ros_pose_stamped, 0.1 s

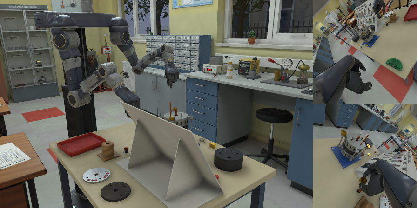R 471 -208 980, 0 0 -100, 100 5 0, 10, tips 15 29 124, 16 63 125, 7 45 63, -10 43 56, -22 42 51. L 404 271 1022, 0 0 -100, -70 71 0, 23, tips 15 -21 125, 15 -73 125, 7 -44 74, -10 -40 66, -22 -39 59. Base. Camera 1171 -1107 1360, -51 81 -28, 85 53 -3
right_pose: {position: {x: 0.4707, y: -0.2076, z: 0.9799}, orientation: {x: 0.691, y: 0.723, z: -0.003, w: 0.001}}
right_gripper: {position: 0.0098}
right_thumb: {thumb_x: 0.0155, thumb_y: 0.0291, thumb_z: 0.1241}
right_index: {index_x: 0.0155, index_y: 0.0629, index_z: 0.1251}
right_middle: {middle_x: 0.0065, middle_y: 0.0449, middle_z: 0.0627}
right_ring: {ring_x: -0.0104, ring_y: 0.0432, ring_z: 0.0562}
right_little: {little_x: -0.0221, little_y: 0.0420, little_z: 0.0512}
left_pose: {position: {x: 0.4042, y: 0.2711, z: 1.0222}, orientation: {x: -0.380, y: 0.925, z: 0.001, w: 0.001}}
left_gripper: {position: 0.0227}
left_thumb: {thumb_x: 0.0148, thumb_y: -0.0208, thumb_z: 0.1248}
left_index: {index_x: 0.0147, index_y: -0.0732, index_z: 0.1250}
left_middle: {middle_x: 0.0065, middle_y: -0.0437, middle_z: 0.0738}
left_ring: {ring_x: -0.0097, ring_y: -0.0403, ring_z: 0.0658}
left_little: {little_x: -0.0216, little_y: -0.0395, little_z: 0.0592}
base: {forward: 0.0000, left: 0.0000, turn_left: 0.000}

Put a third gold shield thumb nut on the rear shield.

right_pose: {position: {x: 0.5086, y: -0.1758, z: 0.9974}, orientation: {x: 0.728, y: 0.686, z: -0.004, w: 0.000}}
right_gripper: {position: 0.0000}
right_thumb: {thumb_x: 0.0166, thumb_y: 0.0399, thumb_z: 0.1212}
right_index: {index_x: 0.0164, index_y: 0.0536, index_z: 0.1226}
right_ring: {ring_x: -0.0107, ring_y: 0.0426, ring_z: 0.0556}
right_little: {little_x: -0.0217, little_y: 0.0420, little_z: 0.0512}
left_pose: {position: {x: 0.4039, y: 0.2710, z: 1.0223}, orientation: {x: -0.380, y: 0.925, z: 0.001, w: 0.001}}
left_gripper: {position: 0.0230}
left_index: {index_x: 0.0146, index_y: -0.0729, index_z: 0.1250}
left_middle: {middle_x: 0.0065, middle_y: -0.0436, middle_z: 0.0731}
left_ring: {ring_x: -0.0097, ring_y: -0.0403, ring_z: 0.0659}
left_little: {little_x: -0.0214, little_y: -0.0394, little_z: 0.0589}
base: {forward: 0.0002, left: 0.0002, turn_left: 0.001}
